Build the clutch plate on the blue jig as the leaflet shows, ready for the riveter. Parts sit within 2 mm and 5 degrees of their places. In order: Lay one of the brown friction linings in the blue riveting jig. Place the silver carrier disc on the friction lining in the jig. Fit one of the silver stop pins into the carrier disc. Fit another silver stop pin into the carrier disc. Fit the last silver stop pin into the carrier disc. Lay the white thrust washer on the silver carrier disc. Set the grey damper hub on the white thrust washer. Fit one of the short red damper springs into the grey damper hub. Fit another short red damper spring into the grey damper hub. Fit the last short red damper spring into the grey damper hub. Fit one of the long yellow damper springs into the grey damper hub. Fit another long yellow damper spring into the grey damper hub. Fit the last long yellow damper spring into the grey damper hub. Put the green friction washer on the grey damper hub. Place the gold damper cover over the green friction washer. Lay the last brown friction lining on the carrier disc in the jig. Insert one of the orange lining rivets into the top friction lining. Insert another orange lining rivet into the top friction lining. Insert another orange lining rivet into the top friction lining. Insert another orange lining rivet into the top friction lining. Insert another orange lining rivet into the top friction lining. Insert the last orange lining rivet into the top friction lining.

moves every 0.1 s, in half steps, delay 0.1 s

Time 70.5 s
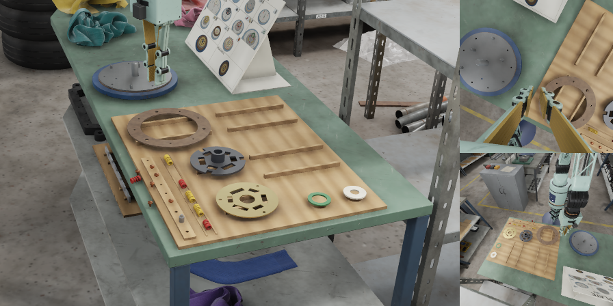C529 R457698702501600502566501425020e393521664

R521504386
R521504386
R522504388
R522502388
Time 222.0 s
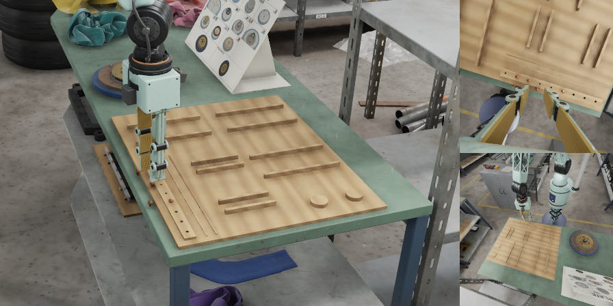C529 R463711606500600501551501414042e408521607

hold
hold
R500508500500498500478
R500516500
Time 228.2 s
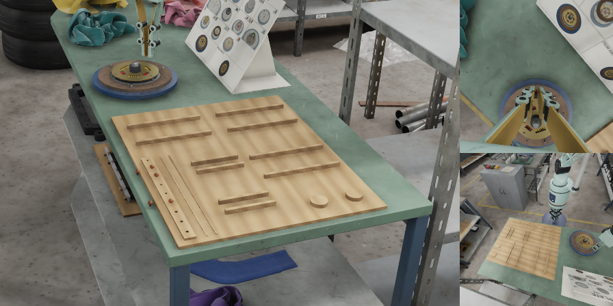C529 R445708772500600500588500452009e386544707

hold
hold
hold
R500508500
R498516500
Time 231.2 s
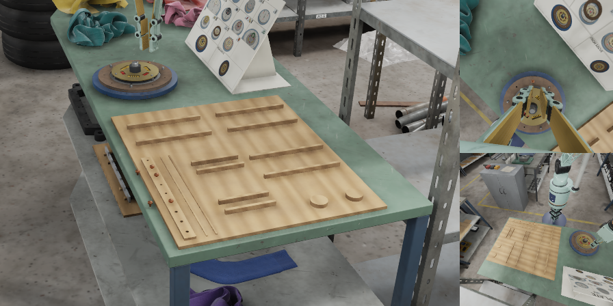C529 R446699763501600501588500453020e384535699

R520500390498498502500
R520500388498496502500
R518502387
R518502387498498502500
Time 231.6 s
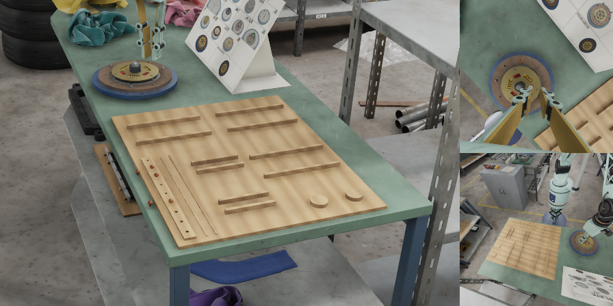C529 R450698739500600501589500455020e388527684

R519504385498498500500
R520502388496496499500
R520502388
R520502388496498501500
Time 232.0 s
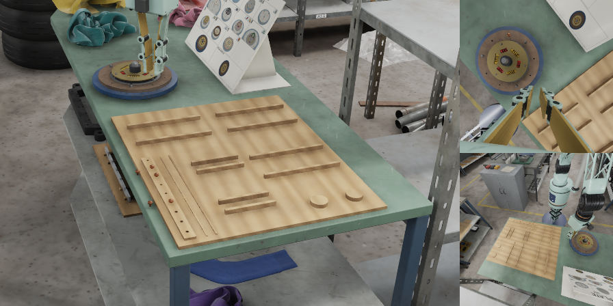C529 R453699718501600502590500457020e391523674

R521504386498498502500
R518502387498496502500
R518504389496496499500
R518502387
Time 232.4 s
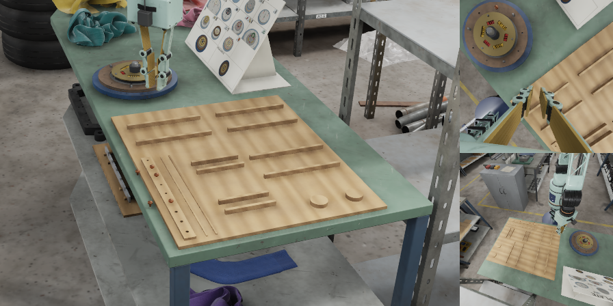C529 R457699695500600502591501459020e394520660

R520502388496498499500
R520502388
R520504390496498499500
R518504387496496499500
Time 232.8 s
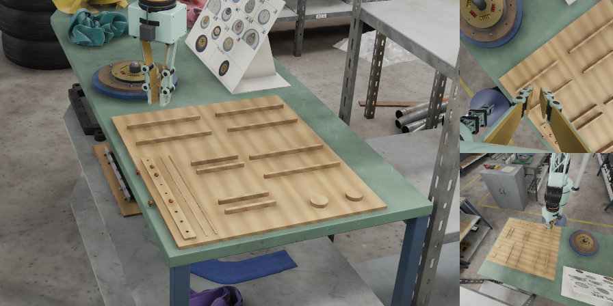C529 R461700672500600502592501460020e398518647

R519504385496496501500
R521502386
R520504388496498499500
R520504388496496499500
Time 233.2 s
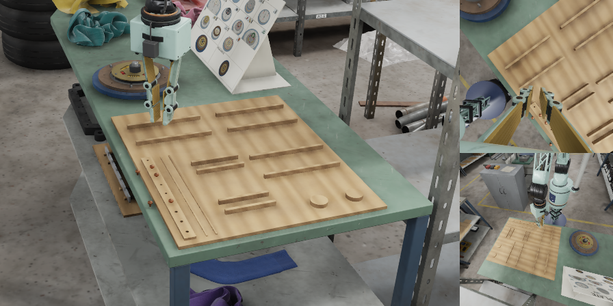C529 R465700649500600502593501462020e401518633

R520504388
R521504386496498499500
R521504386496498499500
R520502388496496499500
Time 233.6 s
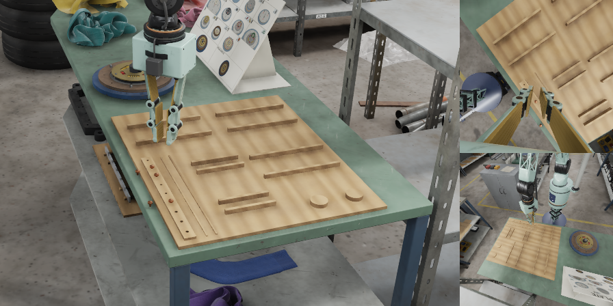C529 R468701625500600502593501464020e404518619

R520502388
R520502390494498499500
R518506400494498499500
R517510416496498499500
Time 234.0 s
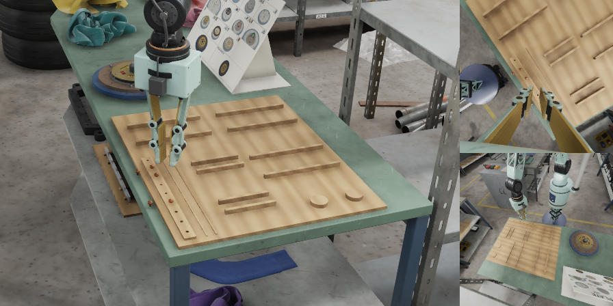C529 R472701602500600502594501466020e406520605

R512522441496498499500
R507536463
R505540485
R503534495
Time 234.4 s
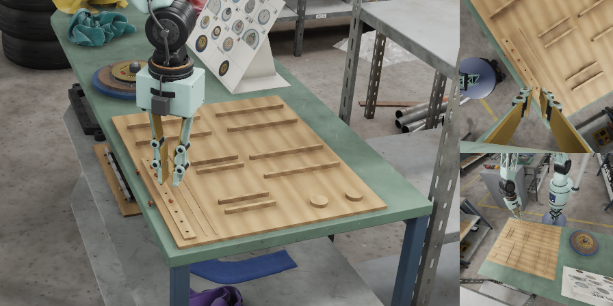C529 R474706589499600502595501467020e409523597

R502520500
R500508502
hold
hold
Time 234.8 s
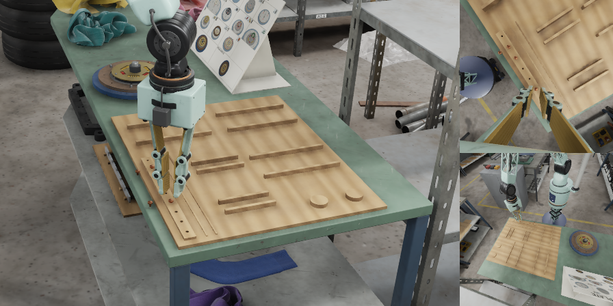C529 R475710588500600500595500467020e412526596

hold
R500506500
R502516502
R502526502
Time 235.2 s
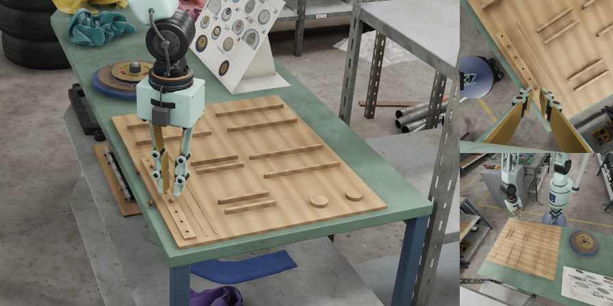C529 R475711588500600500595500467020e412526597

R500530502500498500500
R500524500
R500516500
R500506500
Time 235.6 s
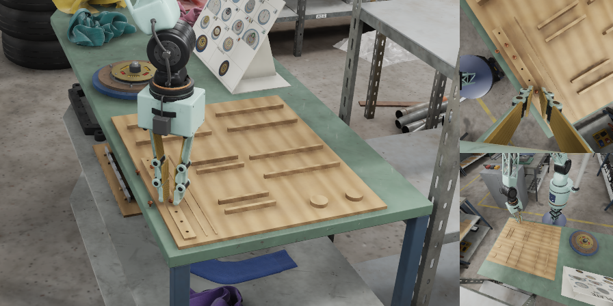C529 R475716589500600500595500468020e416530596

hold
hold
R500500500500500500480
hold
hold
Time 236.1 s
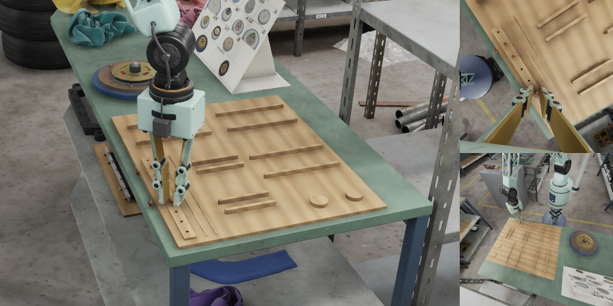C529 R475717589500600500595500468020e416530596

hold
hold
hold
hold
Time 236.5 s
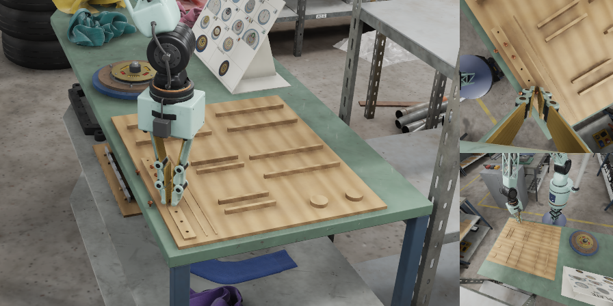C529 R475717589500600500595500468009e416530596

hold
R500486500
R500468502
R497444505
R495434513
R491442533500498500500
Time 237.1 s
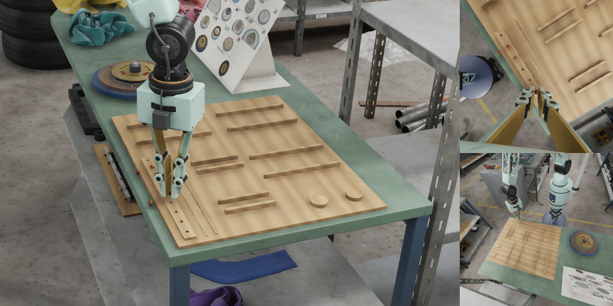C529 R475711589500600500595500468009e412526597

R487460555500496502500
R482482580500492502500
R476492599502492502500
R472498613502490502500
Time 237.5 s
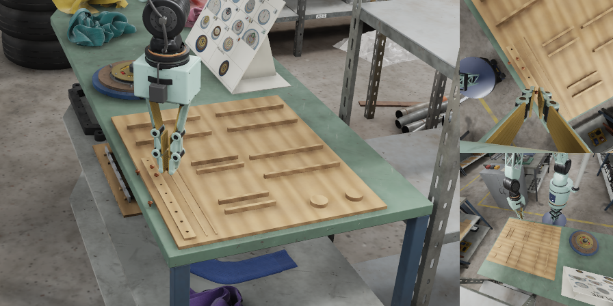C529 R472702600501600499596499471009e405520604

R471496615502490500500
R473496615504490501500
R471496615504492501500
R471498615504490503500
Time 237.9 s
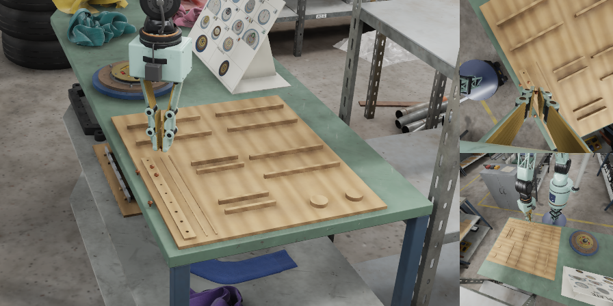C529 R466701623501600498597499478009e402517619

R469498614504490503500
R471498615504490503500
R471496615504490501500
R471496615504490501500
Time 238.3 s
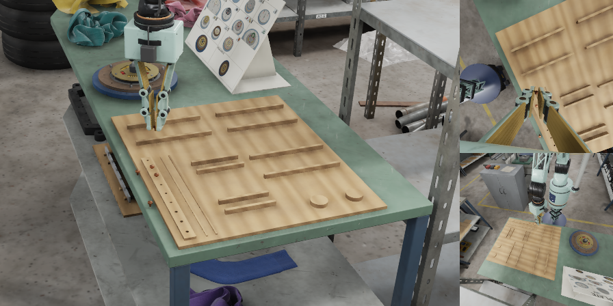C529 R461701646500600498599499484009e399516634

R469498614506492501500
R471498615506492501500
R471498615504490501500
R471496615504490503500
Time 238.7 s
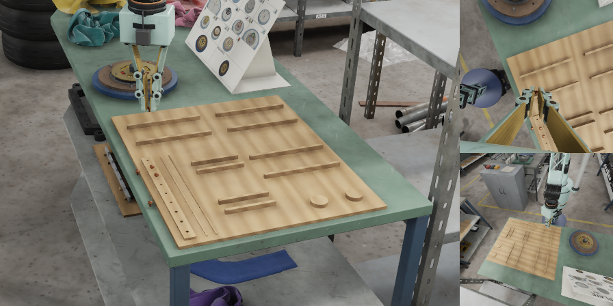C529 R454700673501600499600499491009e393516652

R473496615504490503500
R473498615504490501500
R471498617504490501500
R471498615504490501500
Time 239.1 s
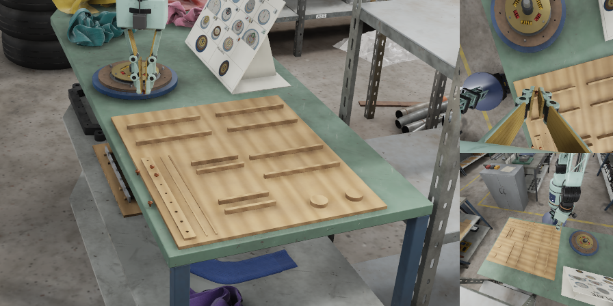C529 R448699696501600498600499498009e389518665

R471498615506492501500
R473498615506492501500
R473498615504490501500
R471498617504490501500
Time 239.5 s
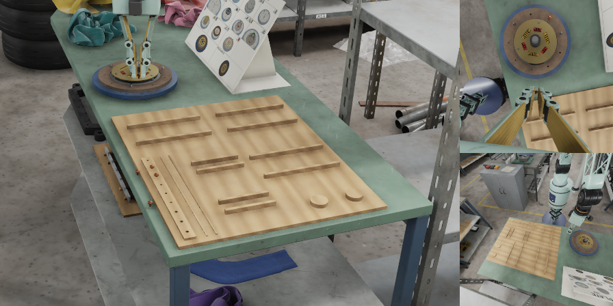C529 R443699717501600499600499504009e385520675

R473498617504490501500
R473496615504490501500
R473498615504490501500
R471500615504492501500
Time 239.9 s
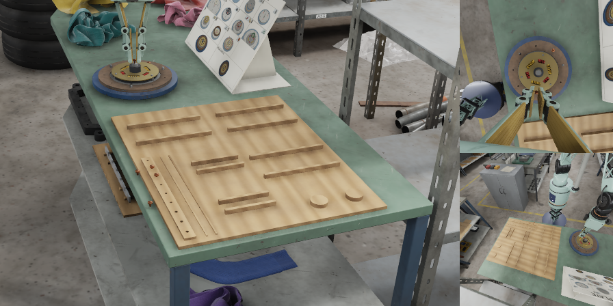C529 R437698740500600498599500511009e380524688

R474498613504492501500
R475502603504492501500
R479510586504492501500
R486526560
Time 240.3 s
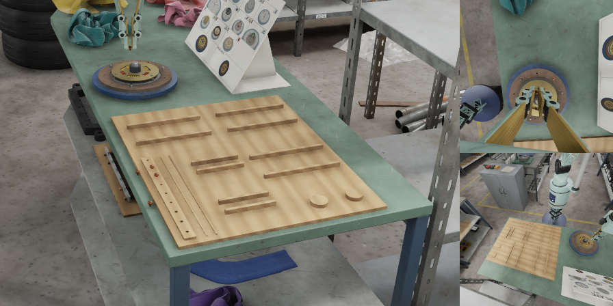C529 R431697763500600498599500517009e376531700

R493542537
R499548516506498499500
R501540504
R502522500
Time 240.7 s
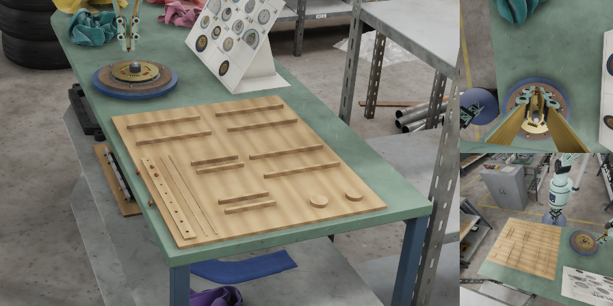C529 R429705772500600499598500520009e377537707

hold
hold
hold
hold
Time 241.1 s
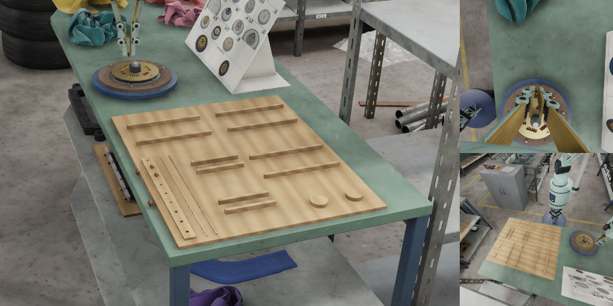C529 R429707772500600501598500520009e378538708

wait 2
R498508498
R498518498498500500500
R498524500
R500522500
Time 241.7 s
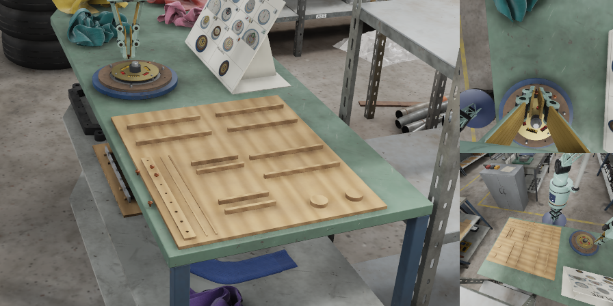C529 R429710772500600500598500520009e378539708

R500518500
R500514500
R500510500
R500508500
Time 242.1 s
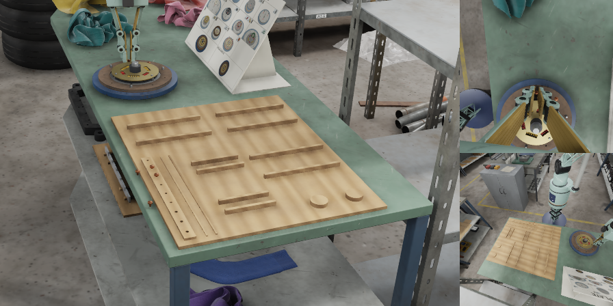C529 R429713772500600500598500520009e379541710

hold
hold
hold
R500502500500500500510
R500502500500500500507
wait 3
